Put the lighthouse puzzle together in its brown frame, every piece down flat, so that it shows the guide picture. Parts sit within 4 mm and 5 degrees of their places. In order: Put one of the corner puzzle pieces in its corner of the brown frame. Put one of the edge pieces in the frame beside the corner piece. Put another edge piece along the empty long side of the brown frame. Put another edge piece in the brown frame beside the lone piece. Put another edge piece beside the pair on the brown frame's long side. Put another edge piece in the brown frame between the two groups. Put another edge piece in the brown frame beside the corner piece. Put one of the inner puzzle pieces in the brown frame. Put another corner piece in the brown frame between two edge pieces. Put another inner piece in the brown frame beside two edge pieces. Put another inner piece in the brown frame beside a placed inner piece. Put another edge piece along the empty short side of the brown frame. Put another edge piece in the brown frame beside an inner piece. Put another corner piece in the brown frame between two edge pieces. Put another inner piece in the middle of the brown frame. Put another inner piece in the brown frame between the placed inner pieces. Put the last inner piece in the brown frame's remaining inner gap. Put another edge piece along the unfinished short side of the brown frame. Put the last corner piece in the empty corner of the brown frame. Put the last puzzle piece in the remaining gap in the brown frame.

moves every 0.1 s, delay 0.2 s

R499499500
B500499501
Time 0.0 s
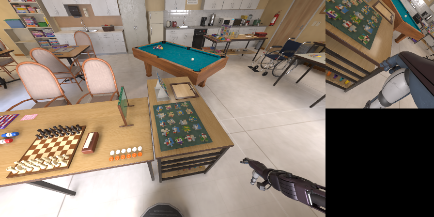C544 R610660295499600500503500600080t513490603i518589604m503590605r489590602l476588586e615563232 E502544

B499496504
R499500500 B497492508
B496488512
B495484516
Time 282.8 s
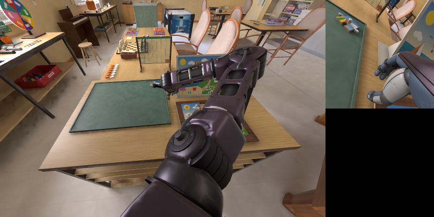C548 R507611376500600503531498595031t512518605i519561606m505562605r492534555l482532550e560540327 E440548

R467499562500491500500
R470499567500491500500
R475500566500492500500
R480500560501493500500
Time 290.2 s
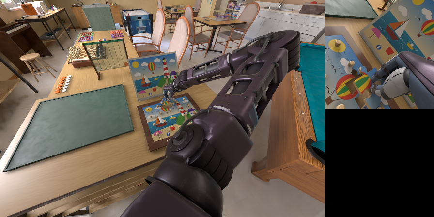C548 R505611368499600500435500576004t513529605i520544606m505548605r492535551l482534546e565529319 E440548

R501500500
hold
hold
hold
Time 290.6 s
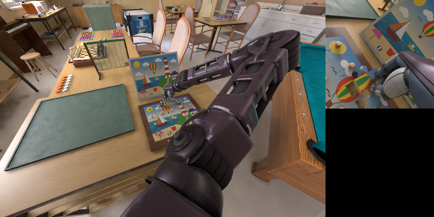C548 R506611368500600500435500576004t513529605i520543605m505548605r492535551l482534546e566529319 E440548

R499502499500499500500
R499504499500498501500
R499505499499497501500
R499505499499497501500
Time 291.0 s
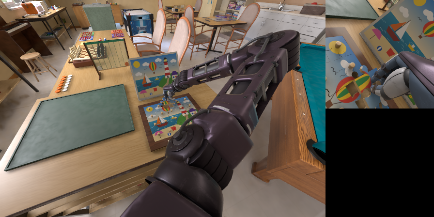C548 R506612369500600500435500576004t513529605i520543605m505548605r492535551l482534546e566529319 E440548

R499505499500497500500
R499506498500497500500
R499506498t499505499m500497499
R499506499499498501500
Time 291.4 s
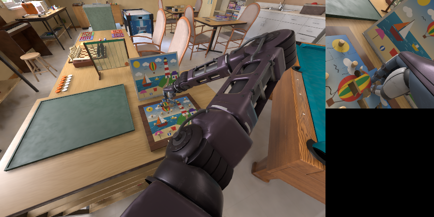C548 R506614368499600499432500573004t513529605i520543605m505548605r492535551l482534546e565529320 E440548

R498506499
R498506499500499500500
R499505499
R500504499
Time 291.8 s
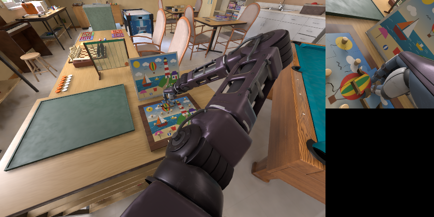C548 R506616368498600498429500571004t512529605i520543605m505548605r492535551l482534546e564530321 E440548

R499504499
R499504499
R499504499
R500505499500499500500
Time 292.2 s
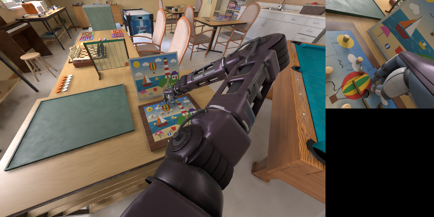C548 R506618368498600498429500571004t512530605i520543605m505548605r492535551l482534546e564532322 E440548

R500505499
R500504499
R499500500
hold
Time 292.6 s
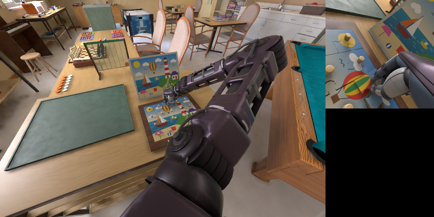C548 R506620368498600498429500570003t512530605i520543605m505548605r492535551l482534546e564533322 E440548

hold
hold
hold
hold
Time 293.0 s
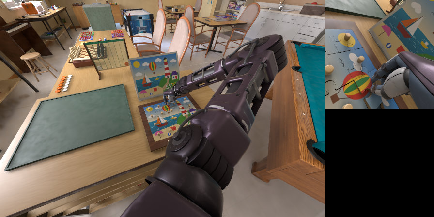C548 R506620368498600498429500570004t513529605i520543605m505548605r492535551l482534546e564532322 E440548

R499498499500501501500
R499496499499501502500
R500495498498500504500
R500495499498500505500
R500495500499500505500
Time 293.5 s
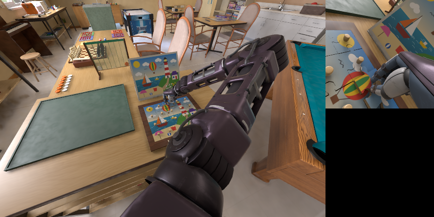C548 R506619368496600497429499571004t513529605i520543605m505548605r492535551l482534546e564532322 E440548

R500497499499500504500
hold
R499500498500500501500
hold
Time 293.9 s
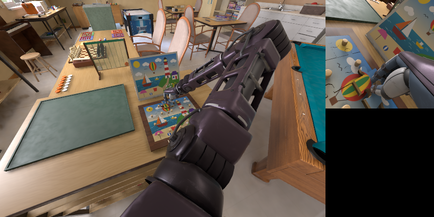C548 R506617368490599495429496571004t512529605i520543605m505548605r492535551l482534546e559525323 E440548

hold
hold
hold
hold
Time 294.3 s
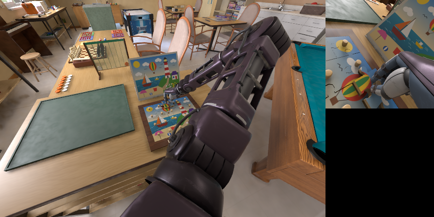C548 R506617368489599495429496571004t512529605i520543605m505548605r492535551l482534546e558524323 E440548

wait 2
R500500498501501499500
R501502498502502498500
R499504498503502498500e531536487
R498504500
R497503501
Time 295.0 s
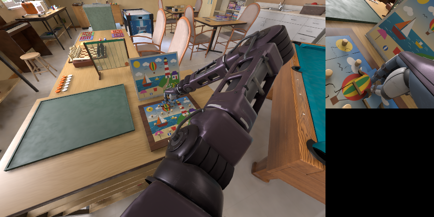C548 R507617368490599496430496571004t512529605i520543605m505548605r492535551l482534546e564529321 E440548

R497502500
R496501498
R497500497
R499500496
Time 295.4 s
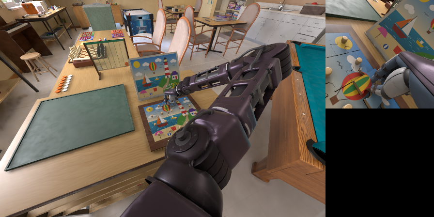C548 R506619368491600498431495572004t512529605i520543605m505548605r492535551l482534546e568536320 E440548

R502501497
R502501499
R500501500
R498502500
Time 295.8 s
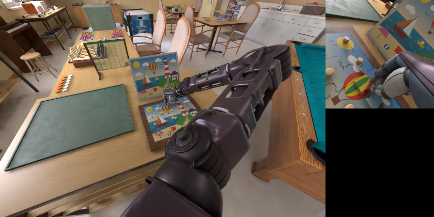C548 R506619367491600498431495572004t512529605i520543605m505548605r492535551l482534546e569536319 E440548

R498503500
R498504499
hold
R499501499
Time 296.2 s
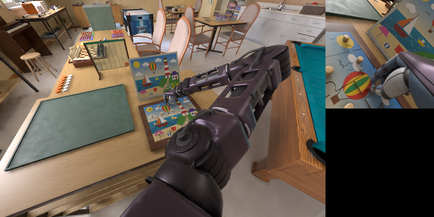C548 R506620368491600498431495572004t512529605i520543605m505548605r492535551l482534546e568537320 E440548

hold
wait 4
R500500500
hold
hold
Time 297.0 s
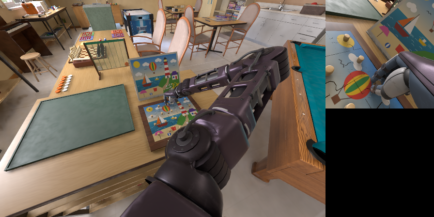C548 R506621368491600498431495572004t512529605i520543605m505548605r492535551l482534546e568538320 E440548

hold
Rt501505498
Rt500502499m500499499
R499499499t500499500i500501500m500501500
Rt500498500i500503500m500502500
Rt500496500i500505500m500504500
Rt500489500i500515500m500511500r500500501l500500501
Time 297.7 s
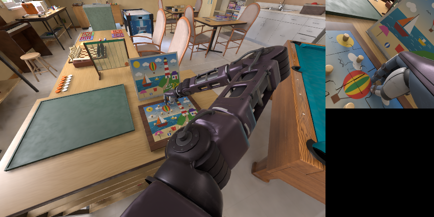C548 R506621368491600498431495572005t513528605i520544605m505549605r492535551l482534546e568537320 E440548

R499498499i500516500m500511500r500499502
R499492499i500512500r500499504
R497483498r500499503l500500501
R493467493500498500500l500500501
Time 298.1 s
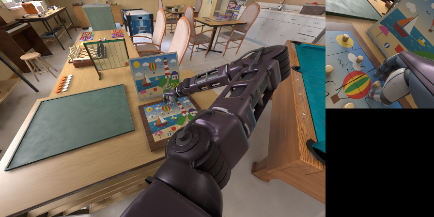C548 R506620368491600498431495572028t512519605i520559605m505560605r492534552l482534547e568537320 E440548

R487453487501496499500r500500501l501499503
R476452475501492498500m500499500
R466461465501488497500
R461470460501486497500
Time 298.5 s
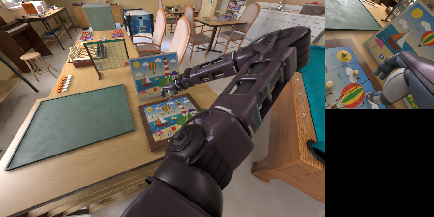C548 R503605364492600499428495569032t512517605i520562605m505562605r492534555l482533549e567527316 E440548

R460476459501486497500
R463482461501486497500
R467485466501488497500
R475483476500491498500
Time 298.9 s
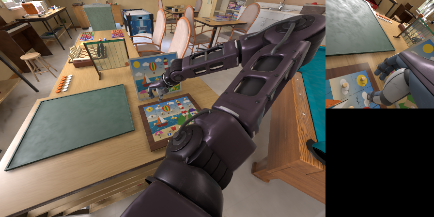C548 R488593349497600500416498554031t512517605i520562605m505561605r492534555l482533550e566522314 E440548

R484481484500494499500
R492487491
R497495496
hold
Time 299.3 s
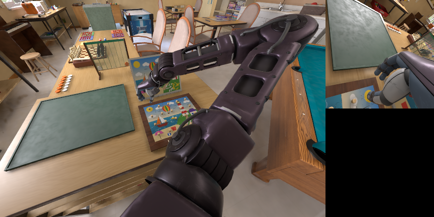C548 R480586340500600501410500544031t512517605i520562605m505561605r492534555l482533550e564522318 E440548

hold
hold
hold
hold
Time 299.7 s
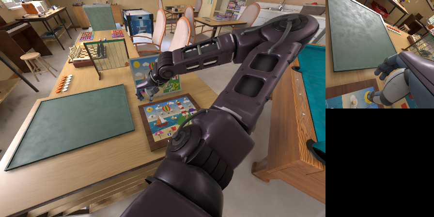C548 R479585339500600500410500544031t512517605i520562605m505561605r492534555l482533550e563522318 E440548

hold
hold
hold
hold
